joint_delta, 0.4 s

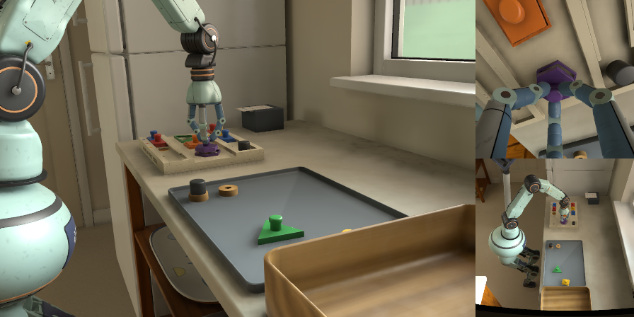R joints -23 22 108 -6 41 83, 406 183 67, 0 0 -100, 56 -83 0, 16, tips 0 -15 145, 13 7 146, -15 9 146. Torso joints 209. Base. Camera 43 -945 321, 36 90 -26, 92 -38 -5

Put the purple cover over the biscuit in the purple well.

R501503500499498495485t500508496i487494493m513493493 B500500500
